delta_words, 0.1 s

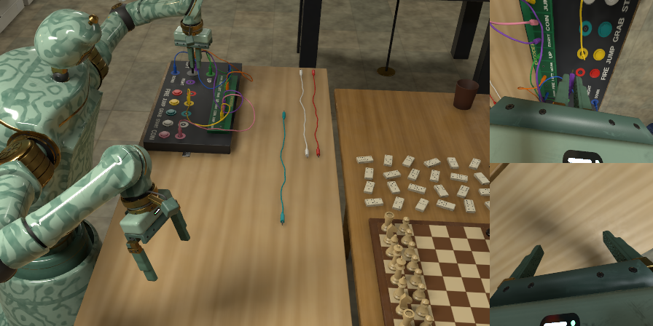R -146 847 817, 31 94 -15, -45 1 -89, 110. L -152 897 1715, 4 100 8, -97 2 25, 10. Base. Camera 1840, 0 60 80, 100 -1 0

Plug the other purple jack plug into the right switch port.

R right 0 L left 19 down 4 away 63 tipaway 11 cw 2 tipright 2 close 10 B500500500
